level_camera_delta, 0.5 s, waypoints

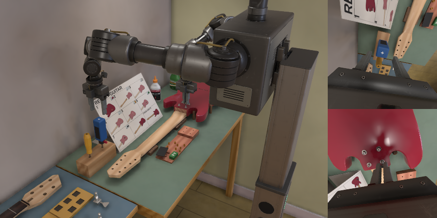R 116 840 1564, 0 100 0, 85 0 -52, 8. L -297 678 1197, 0 100 0, 85 0 -52, 60. Base. Camera 951, -1 49 87, 100 1 0

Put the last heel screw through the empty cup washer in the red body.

R500518500500500500492 L499500500 B500500499
